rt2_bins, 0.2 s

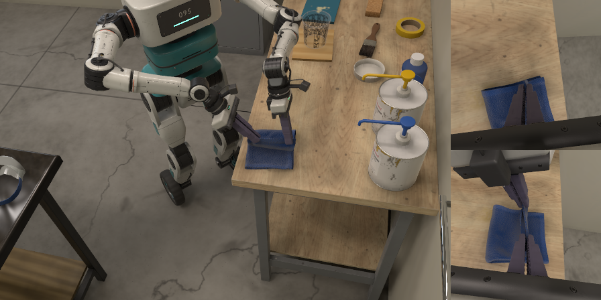R 596 -13 988, 44 46 -77, 72 -70 0, 5. L 658 79 976, 34 -4 -94, 69 -67 28, 4. Camera 1456 -513 2144, -58 26 -77, 51 85 -10

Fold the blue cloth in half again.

0 142 116 110 128 128 128 255 143 117 110 128 128 128 253
